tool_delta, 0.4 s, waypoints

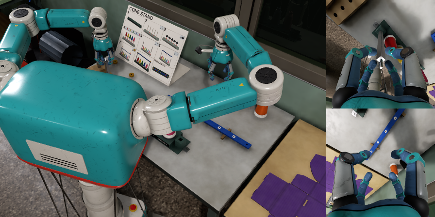R 211 794 945, 0 100 -1, 77 1 64, 57, tips 0 -36 123, 36 0 123, 0 35 123, -36 0 123. L -269 871 1134, 1 100 -2, 66 1 75, 28, tips 0 21 123, 19 0 122, 0 -20 123, -22 0 123. Base. Camera 1116, -1 72 69, 100 1 0

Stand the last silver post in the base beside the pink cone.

R500500500i501500500m500501500r499500500 L515486449500500499510t500504500i508500500m500494500r496500501 B500500500
